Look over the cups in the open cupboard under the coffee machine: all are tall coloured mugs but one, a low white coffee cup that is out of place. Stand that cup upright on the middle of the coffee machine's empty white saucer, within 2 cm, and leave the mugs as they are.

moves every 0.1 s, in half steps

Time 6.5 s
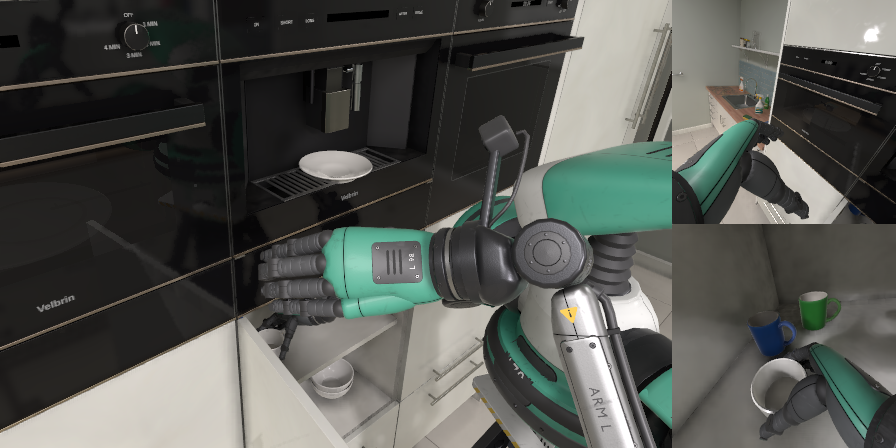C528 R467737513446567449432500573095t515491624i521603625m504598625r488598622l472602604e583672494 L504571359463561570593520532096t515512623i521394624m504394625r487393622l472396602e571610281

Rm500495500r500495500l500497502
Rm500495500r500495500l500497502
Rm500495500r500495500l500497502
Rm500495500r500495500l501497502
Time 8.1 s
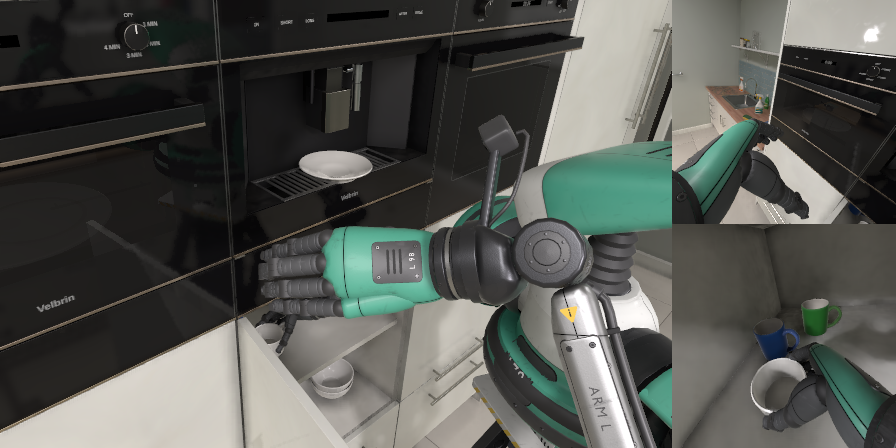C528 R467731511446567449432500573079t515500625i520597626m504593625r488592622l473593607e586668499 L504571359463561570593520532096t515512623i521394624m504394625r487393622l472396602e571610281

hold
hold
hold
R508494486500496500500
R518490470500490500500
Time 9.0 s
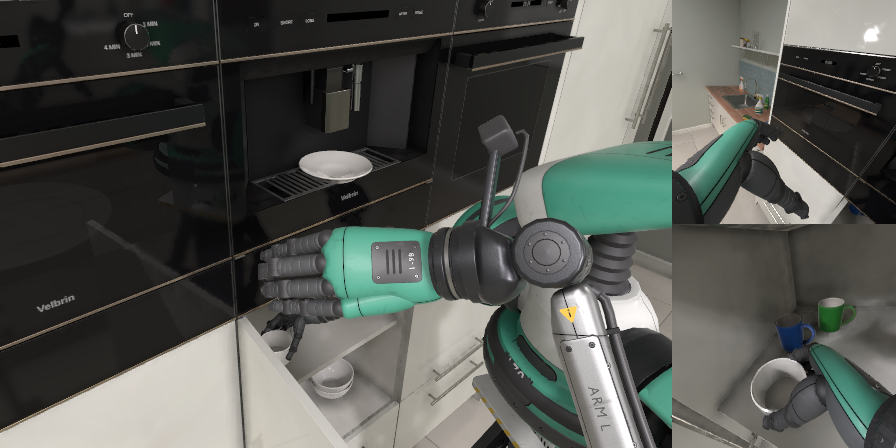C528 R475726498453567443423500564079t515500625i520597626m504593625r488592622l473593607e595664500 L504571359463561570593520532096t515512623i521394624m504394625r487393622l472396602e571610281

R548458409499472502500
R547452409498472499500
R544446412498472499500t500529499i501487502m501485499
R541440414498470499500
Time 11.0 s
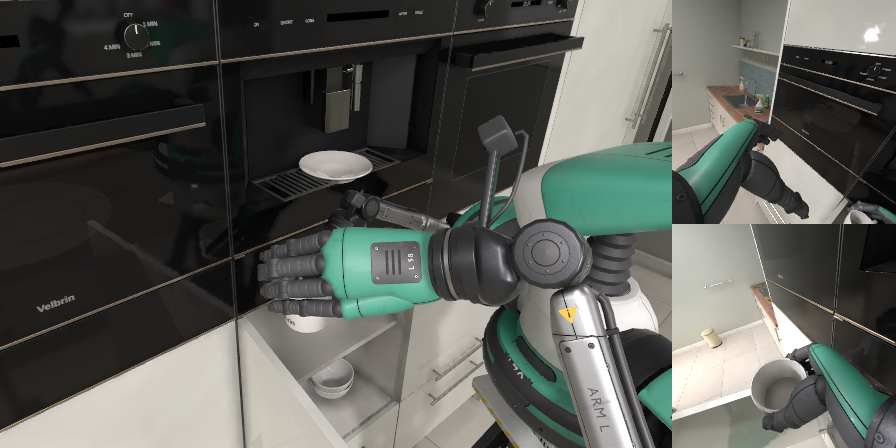C528 R497640436505568426400500493080t515500625i521597627m504592625r488592622l473593607e583648513 L504571359463561570593520532096t515512623i521394624m504394625r487393622l472396602e571610281

R523396537498508499500
R532402550498514501500
R541410558498518501500
R548414562498522499500
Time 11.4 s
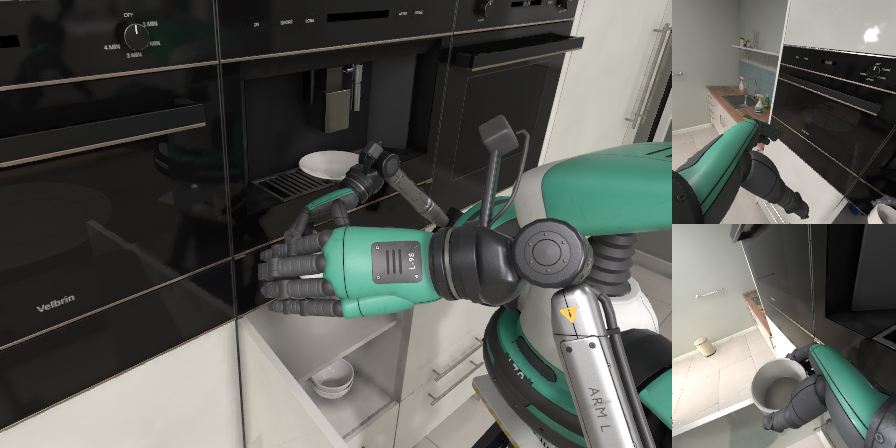C528 R503620445498567426400500502080t515500625i521597627m504592625r488592622l473593607e580648513 L504571359463561570593520532096t515512623i521394624m504394625r487393622l472396602e571610281

R553418566498526499500
R556422564500530500500e501490504
R558428565500534500500e506480508
R558432565500536500500e501474511
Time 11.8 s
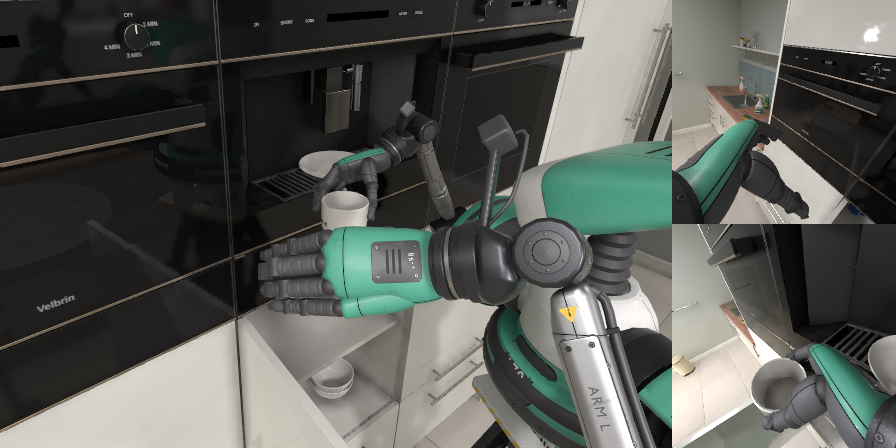C528 R514604458482567428403499524080t515500625i521597627m504592625r488592622l473593607e580646514 L504571359463561570593520532096t515512623i521394624m504394625r487393622l472396602e571610281

R551440565500538500500
R543448563500538500500
R533460562500538500500e502474509
R526468560500538500500e518474509
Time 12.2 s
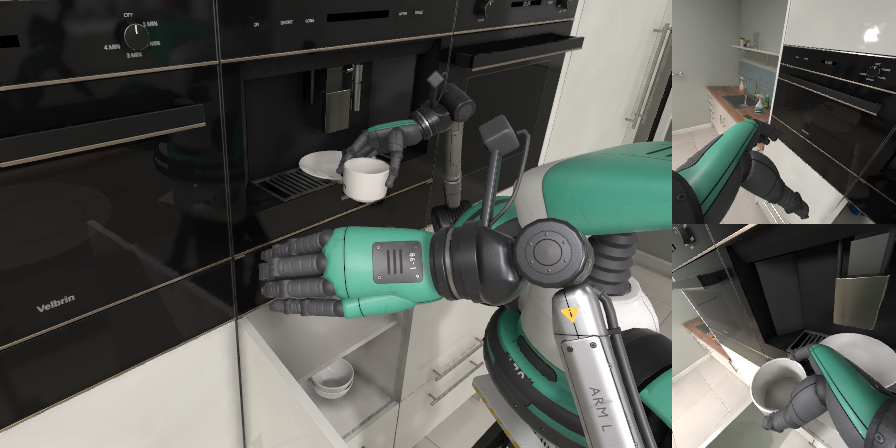C528 R523593471463566435413499549080t515500625i521597627m504592625r488592622l473593607e579641516 L504571359463561570593520532096t515512623i521394624m504394625r487393622l472396602e571610281

R519476561500540500500e519478507
R513482559500540500500e511484505
R504488555501538498500
R495494550501534498500
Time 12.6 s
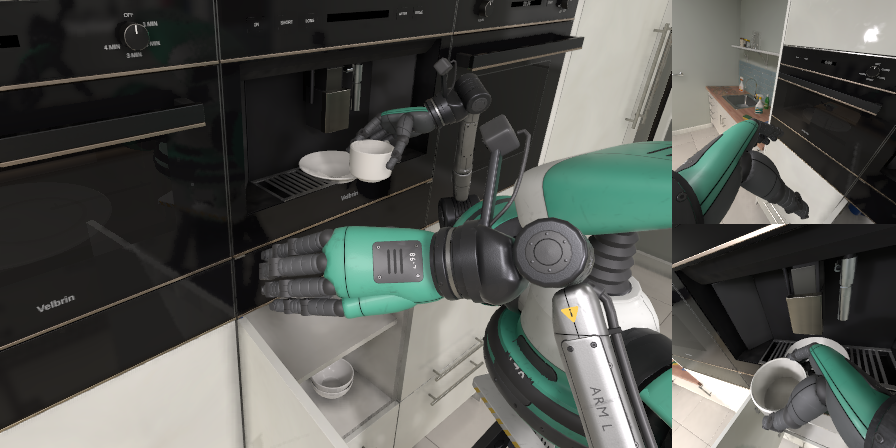C528 R525589484446566448430499571080t515500625i521597627m504592625r488592622l473593607e582638517 L504571359463561570593520532096t515512623i521394624m504394625r487393622l472396602e571610281

R491498543501530498500t500529499i500487502
R491500535500526500500
R493500525500518500500
R496500515500512500500
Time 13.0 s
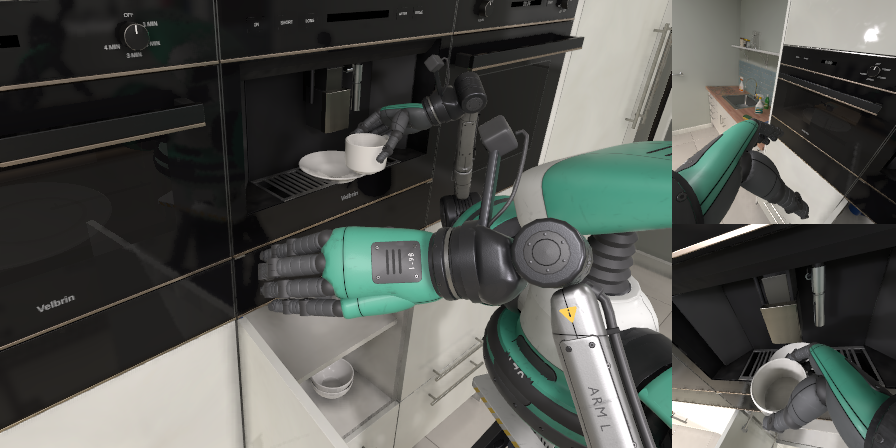C528 R523589492438566458444500583079t515500625i521597627m504592625r488592622l473593607e583637517 L504571359463561570593520532096t515512623i521394624m504394625r487393622l472396602e571610281

R498500508
hold
hold
hold
R495500511501508498500t502529500m500485499
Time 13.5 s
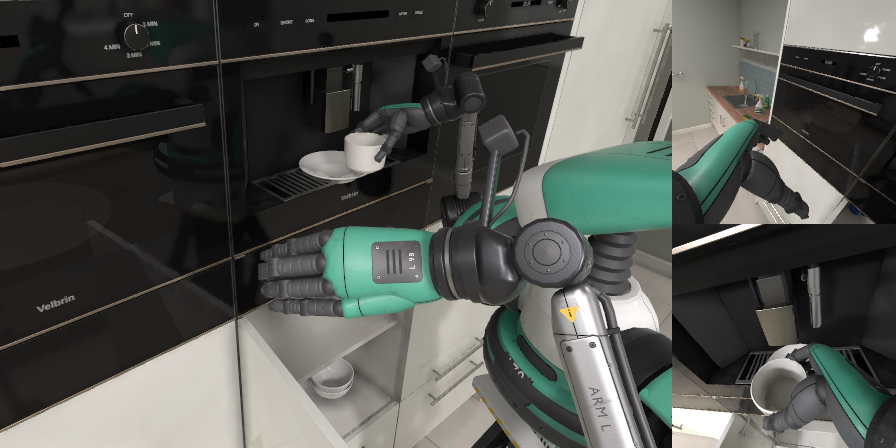C528 R522590493437566460446500584079t514500625i521596627m504592625r488592622l473593607e583637517 L504571359463561570593520532096t515512623i521394624m504394625r487393622l472396602e571610281

R488504522501516498500
R479508534500526500500
R473512540502530501500
R469514541502534501500e518494501
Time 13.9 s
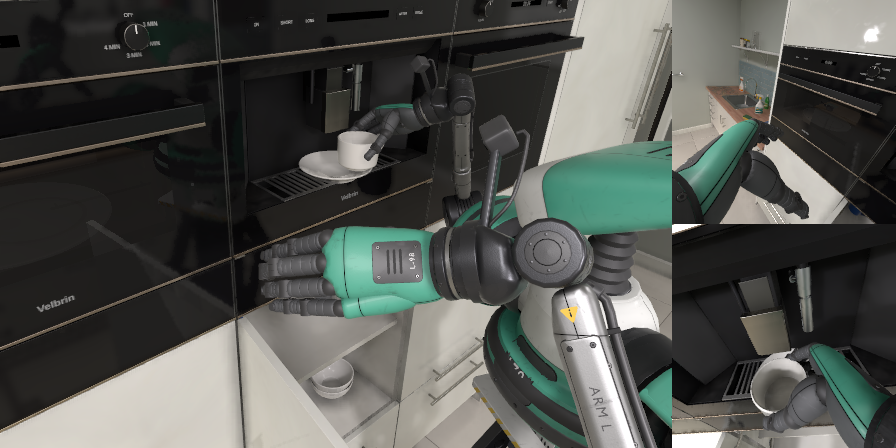C528 R518591499432567470460500592079t515500625i521596627m504592625r488592622l473593607e585636517 L504571359463561570593520532096t515512623i521394624m504394625r487393622l472396602e571610281

R467514539500534500500e516488502
R469512531500534500500
R475512524500534500500
R478512521502530501500
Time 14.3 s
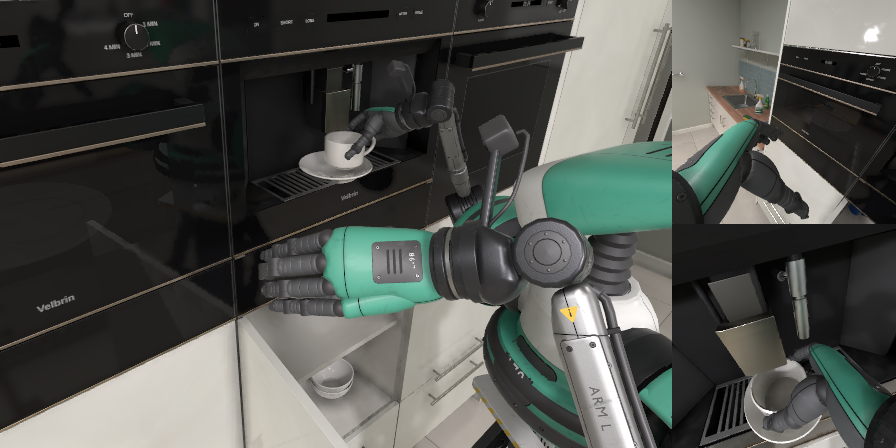C528 R512594507427567487483500598079t515500625i521596627m504592625r488592622l473593607e586633518 L504571359463561570593520532096t515512623i521394624m504394625r487393622l472396602e571610281

R480514520502524501500
R484514514500514500500
R489514512
R496516507500502500500
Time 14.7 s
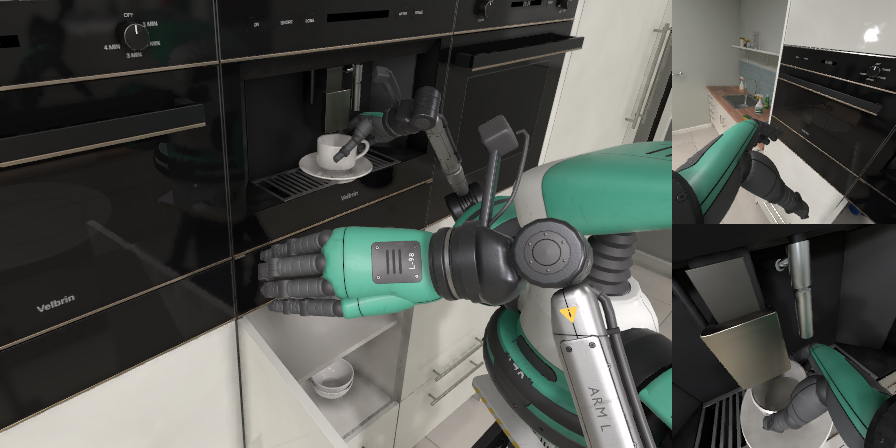C528 R508597511426567496494500600079t515500625i521596627m504592625r488592622l473593607e587632518 L504571359463561570593520532096t515512623i521394624m504394625r487393622l472396602e571610281

R499516502
hold
hold
R500500500
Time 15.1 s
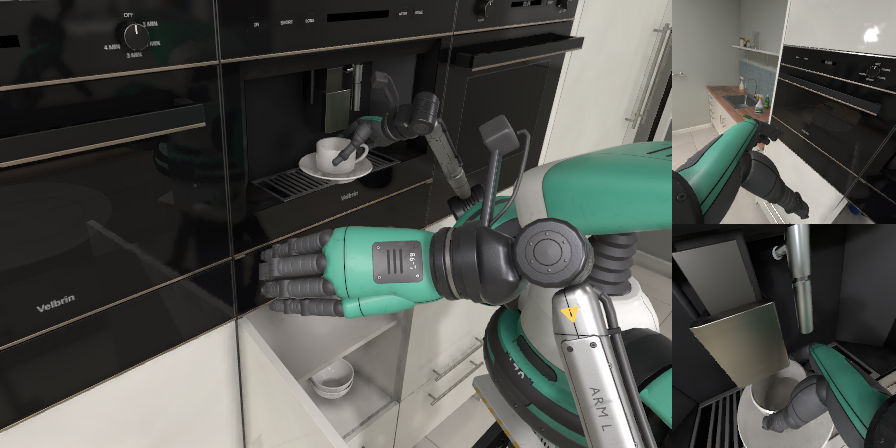C528 R508599511426567496494500600079t515500625i521596627m504592625r488592622l473593607e589634518 L504571359463561570593520532096t515512623i521394624m504394625r487393622l472396602e571610281

hold
Rt501522501i500491502m500489500l500499501
Rt500507501i500497501m500496500l500500501
Rt500499500i500499500m500501500r500501500l500501500
Ri500499500m500502500r500502500
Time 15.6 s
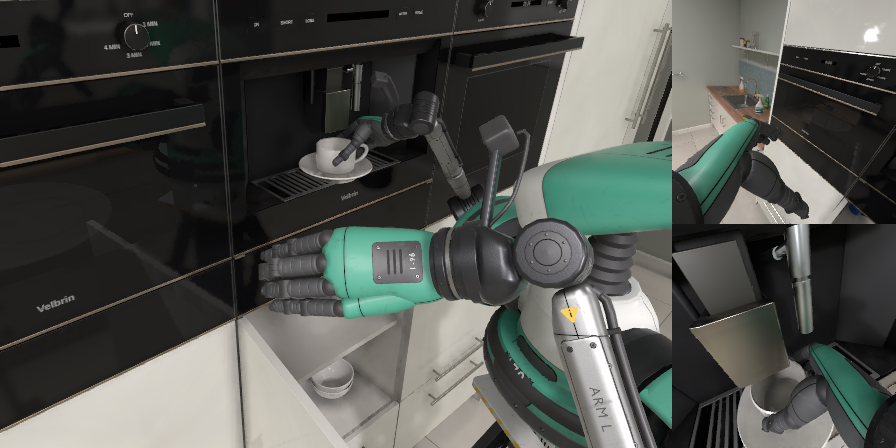C528 R508599511426567496494500600084t515497625i521598626m504593626r488592622l473593608e589634518 L504571359463561570593520532096t515512623i521394624m504394625r487393622l472396602e571610281

Rt500500501i499500500m500502500r500503500l500503499
Rt500499501i500502500m500503500r500503500l500503499
Rt500496500i500503500m500507500r500507500l500506497
Rt500494498i500503499m500511500r500512500l500508496
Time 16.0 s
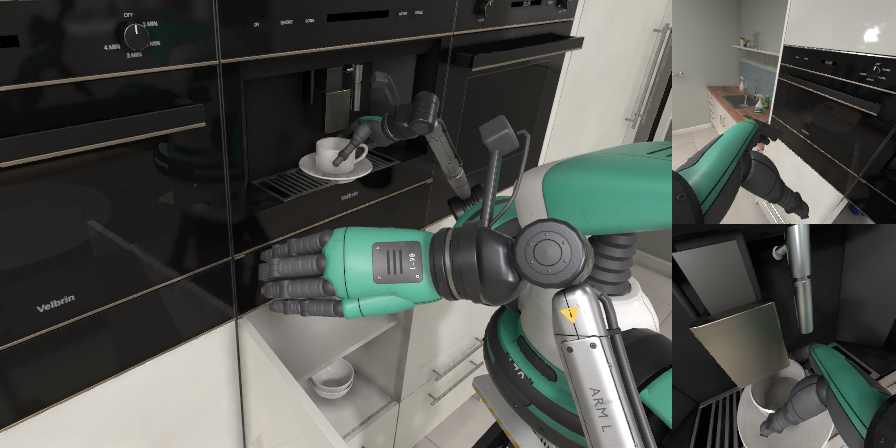C528 R508599511426567496494500600094t516492624i521602625m504599626r488599622l473597606e589634518 L504571359463561570593520532096t515512623i521394624m504394625r487393622l472396602e571610281

Rt500494498i500504499l499509495
Rt499495498
Rt499498500l499503498
hold
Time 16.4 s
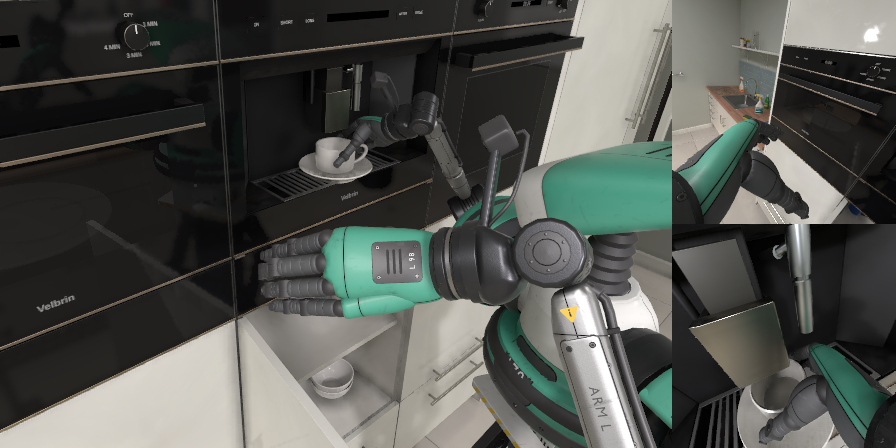C528 R508599511426567496494500600096t515487623i521605625m504606626r488607622l472602603e589634518 L504571359463561570593520532096t515512623i521394624m504394625r487393622l472396602e571610281

hold
hold
hold
R508494500501496502500
R514488502503492503500
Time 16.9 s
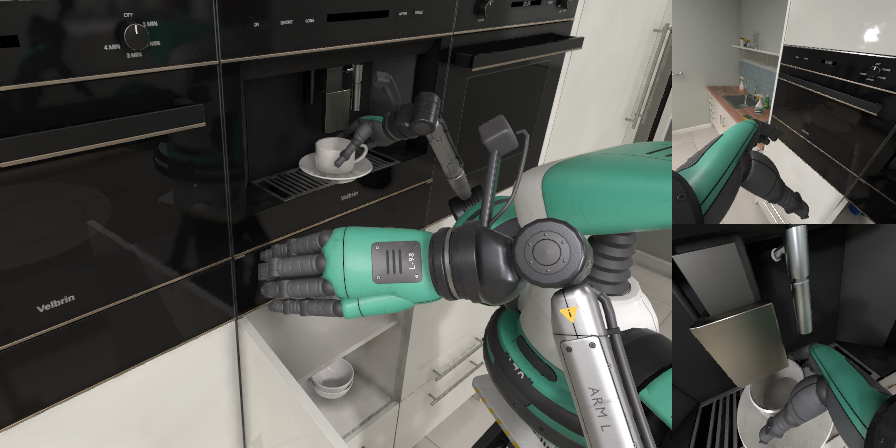C528 R509598511425566495493499600096t515487623i521604625m504606626r488607622l473601604e589634517 L504571359463561570593520532096t515512623i521394624m504394625r487393622l472396602e571610281

R520482503505488503500
R524482504503486503500e512514495
R531482508501482502500e515516491
R541484511499480502500e511524490
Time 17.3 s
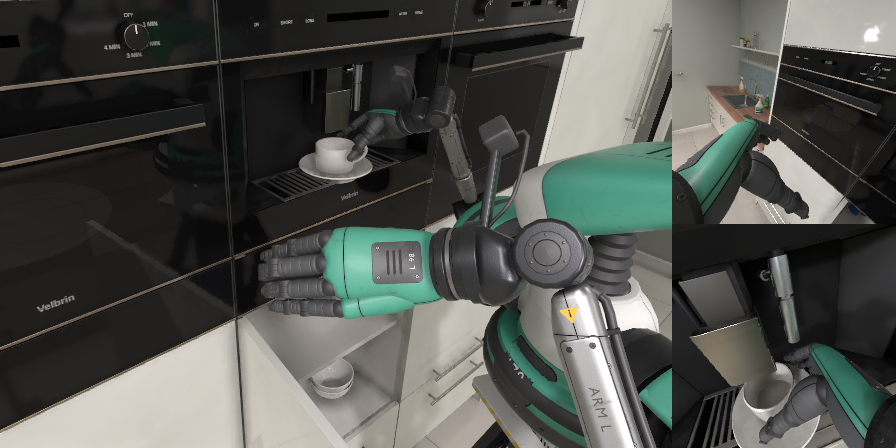C528 R514595512425565488482497598096t515487623i521604625m504606626r488607622l473601604e591637516 L504571359463561570593520532096t515512623i521394624m504394625r487393622l472396602e571610281

R562484510498476501500e514530487
R581488505498474501500e514532485
R587484492499476504500e524522486
R579484475500480506500e528514489
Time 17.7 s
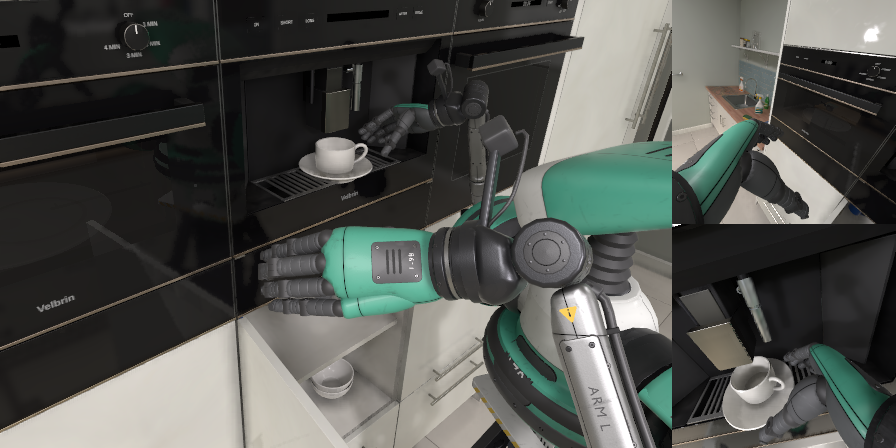C528 R530592511427563476466497594096t515487623i521604625m504606626r488607622l473601604e595643513 L504571359463561570593520532096t515512623i521394624m504394625r487393622l472396602e571610281

R562486467503486505500e532504490
R546492467501492502500e534498490
R530496471e529498493
R518500478e524496494
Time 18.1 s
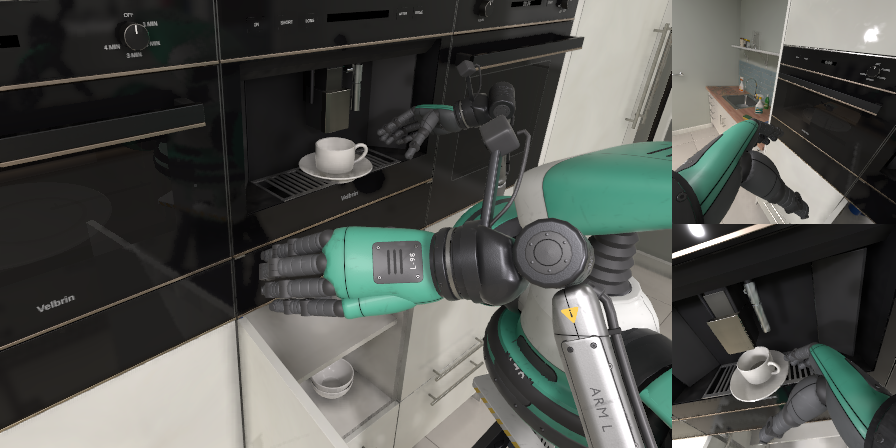C528 R539591504427562473461495592096t515487623i521604625m504606626r488607622l473601604e601644511 L504571359463561570593520532096t515512623i521394624m504394625r487393622l472396602e571610281

R509500488
hold
hold
hold
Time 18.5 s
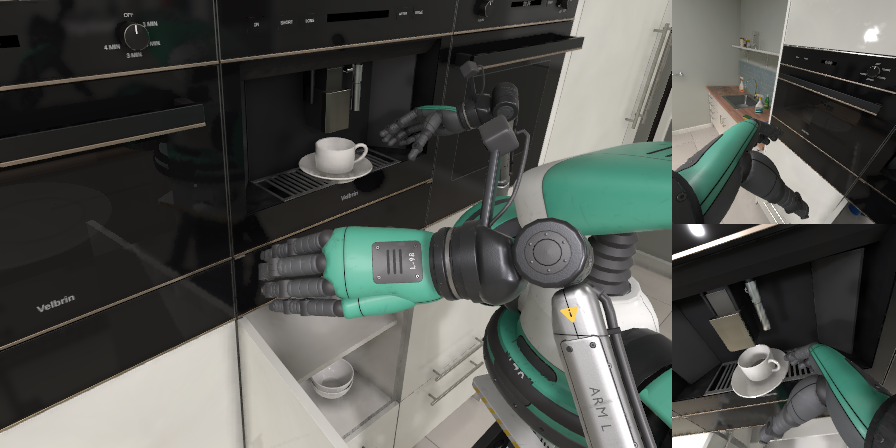C528 R540591504427562473461495592096t515487623i521604625m504606626r488607622l473601604e603643511 L504571359463561570593520532096t515512623i521394624m504394625r487393622l472396602e571610281

hold
hold
hold
hold
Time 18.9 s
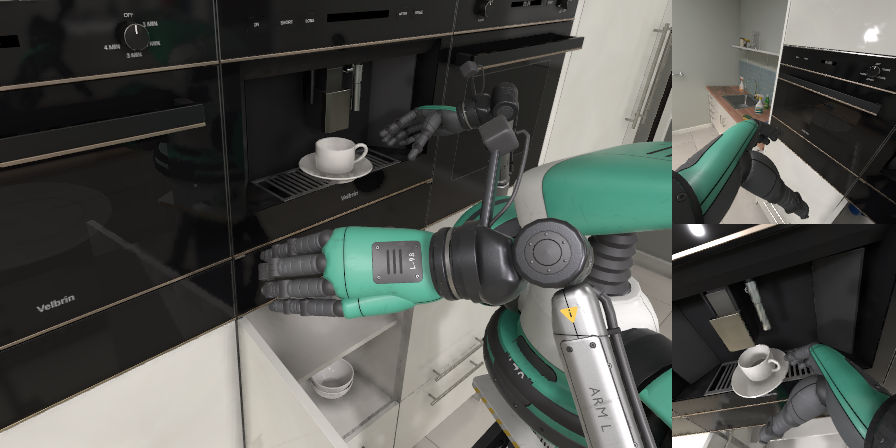C528 R540591504427562472461495592096t515487623i521604625m504606626r488607622l473601604e603643511 L504571359463561570593520532096t515512623i521394624m504394625r487393622l472396602e571610281

hold
hold
hold
hold
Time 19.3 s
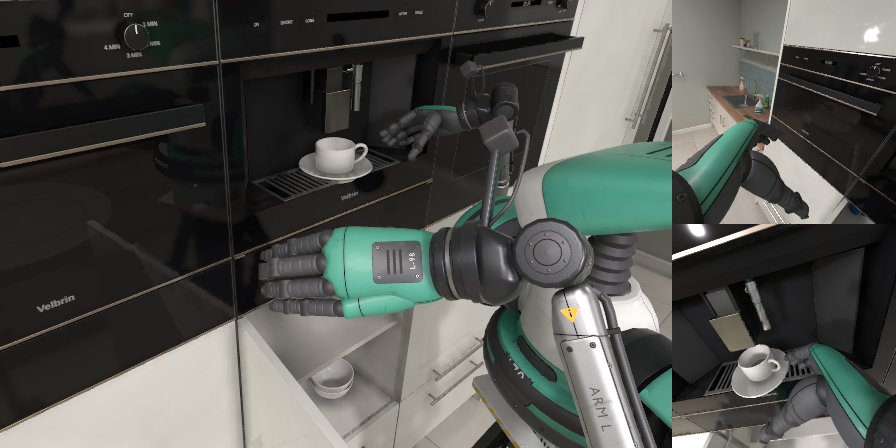C528 R540591504427562472461495592096t515487623i521604625m504606626r488607622l473601604e603643511 L504571359463561570593520532096t515512623i521394624m504394625r487393622l472396602e571610281

done
